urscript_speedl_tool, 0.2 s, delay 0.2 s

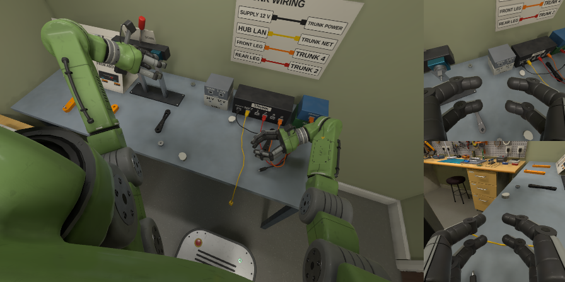R 172 614 357, -93 36 -11, -12 0 99, 22, tips 18 -19 146, 18 19 146, -18 19 147, -18 -19 147. L -183 383 543, 53 64 56, 73 0 -69, 32, tips 18 24 130, 18 -24 131, -18 -24 131, -18 23 131. Base. Camera 1490, 0 84 54, 100 0 0

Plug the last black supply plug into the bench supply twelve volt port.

speedl(in_tool([0.000, 0.000, 0.000, 0.00, 0.01, -0.01]), a=5) # right
rq_move(210) # right
set_thumb([0.000, 0.000, 0.000]) # right
set_index([0.000, 0.000, 0.000]) # right
set_middle([0.000, 0.000, 0.000]) # right
set_ring([0.000, 0.000, 0.000]) # right
speedl(in_tool([0.000, 0.000, 0.000, 0.00, 0.00, 0.00]), a=5) # left
rq_move(191) # left
set_thumb([0.000, 0.000, 0.000]) # left
set_index([0.000, 0.000, 0.000]) # left
set_middle([0.000, 0.000, 0.000]) # left
set_ring([0.000, 0.000, 0.000]) # left
set_base([-0.008, -0.162, 0.00])
